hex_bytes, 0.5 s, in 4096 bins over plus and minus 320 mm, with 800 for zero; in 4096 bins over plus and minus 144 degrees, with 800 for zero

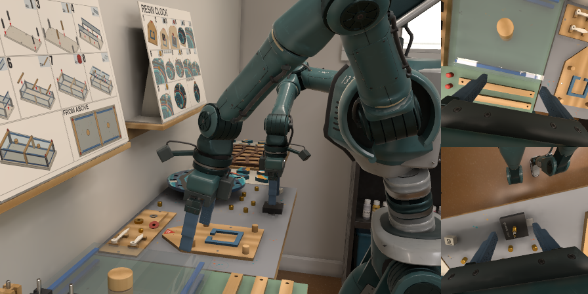R 165 437 1288, 0 100 0, -22 0 -97, 74. L -36 341 802, -19 98 6, 24 -1 97, 110. Base. Camera 482, 1 22 97, 100 -2 0

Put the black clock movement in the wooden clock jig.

7FE80088F7FB7FA7F953C800800800800800800000800800800
